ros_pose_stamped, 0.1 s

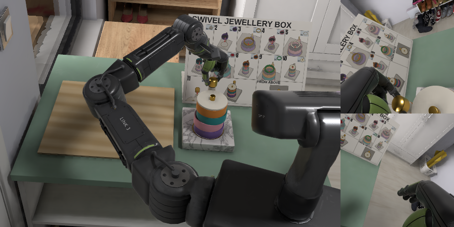R 382 -141 321, 0 0 -100, 100 0 0, 96, tips 15 -12 123, 21 106 124, 4 106 125, -13 107 122, -28 104 102. L 574 253 179, 0 0 -100, -78 62 0, 11, tips 15 -30 124, 15 -68 125, 7 -44 65, -10 -42 57, -22 -41 52. Base. Camera -504 105 951, 74 19 -65, 30 -95 7
right_pose: {position: {x: 0.3819, y: -0.1415, z: 0.3206}, orientation: {x: -0.707, y: -0.707, z: 0.001, w: 0.000}}
right_gripper: {position: 0.0960}
right_thumb: {thumb_x: 0.0150, thumb_y: -0.0120, thumb_z: 0.1231}
right_index: {index_x: 0.0211, index_y: 0.1057, index_z: 0.1242}
right_middle: {middle_x: 0.0039, middle_y: 0.1063, middle_z: 0.1253}
right_ring: {ring_x: -0.0125, ring_y: 0.1067, ring_z: 0.1216}
right_little: {little_x: -0.0281, little_y: 0.1044, little_z: 0.1022}
left_pose: {position: {x: 0.5744, y: 0.2533, z: 0.1794}, orientation: {x: -0.435, y: 0.901, z: 0.001, w: 0.003}}
left_gripper: {position: 0.0108}
left_thumb: {thumb_x: 0.0148, thumb_y: -0.0300, thumb_z: 0.1238}
left_index: {index_x: 0.0147, index_y: -0.0677, index_z: 0.1250}
left_middle: {middle_x: 0.0066, middle_y: -0.0439, middle_z: 0.0646}
left_ring: {ring_x: -0.0099, ring_y: -0.0417, ring_z: 0.0574}
left_little: {little_x: -0.0217, little_y: -0.0410, little_z: 0.0522}
base: {forward: 0.0000, left: 0.0000, turn_left: 0.000}

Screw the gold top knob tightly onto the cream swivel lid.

right_pose: {position: {x: 0.3816, y: -0.1417, z: 0.3207}, orientation: {x: -0.707, y: -0.707, z: 0.000, w: 0.000}}
left_pose: {position: {x: 0.5738, y: 0.2525, z: 0.1789}, orientation: {x: -0.229, y: 0.974, z: 0.000, w: 0.002}}
left_gripper: {position: 0.0000}
left_thumb: {thumb_x: 0.0165, thumb_y: -0.0404, thumb_z: 0.1209}
left_index: {index_x: 0.0171, index_y: -0.0543, index_z: 0.1211}
left_middle: {middle_x: 0.0066, middle_y: -0.0444, middle_z: 0.0633}
left_ring: {ring_x: -0.0099, ring_y: -0.0423, ring_z: 0.0563}
left_little: {little_x: -0.0214, little_y: -0.0412, little_z: 0.0515}
